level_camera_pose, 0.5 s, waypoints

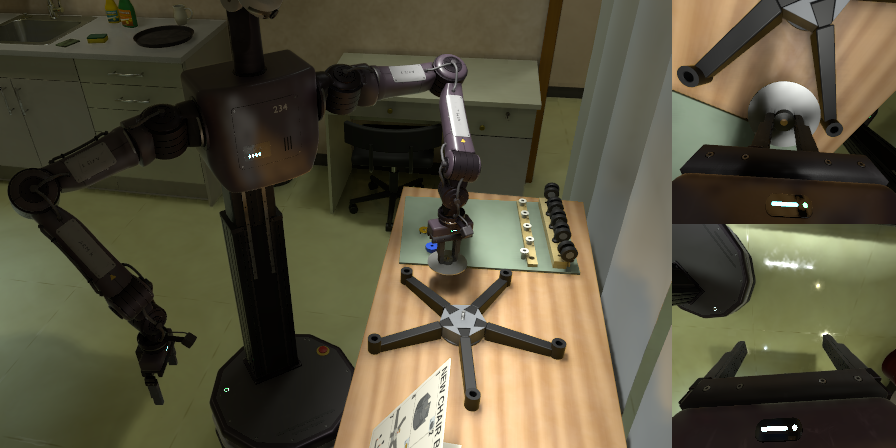R -454 1126 973, 0 100 0, -5 0 -100, 110. L 263 1032 1291, 0 100 0, -98 0 -21, 29. Base. Camera 1127, -2 58 82, 100 4 0
R386781493500600500495500400110 L566758573500600500402500479029 B500500500

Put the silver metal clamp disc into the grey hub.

L568758544501600499400501491001
